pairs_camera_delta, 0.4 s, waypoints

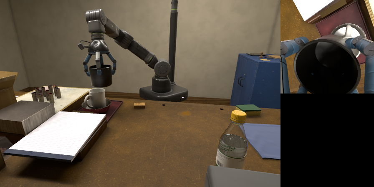R -187 -99 837, 7 99 9, -9 -8 99, 100, tips 0 -58 146, 55 1 146, 0 58 147, -54 1 147. Camera 404, -1 -94 -34

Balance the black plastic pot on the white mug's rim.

position x=-40 y=+10 z=+28 rotation rx=+0.5 ry=+0.1 rz=+0.2 grip=-15 thumb thumb_x=+0 thumb_y=+13 thumb_z=-1 index index_x=-27 index_y=+1 index_z=-5 middle middle_x=+0 middle_y=-30 middle_z=-5 ring ring_x=+27 ring_y=+4 ring_z=-5
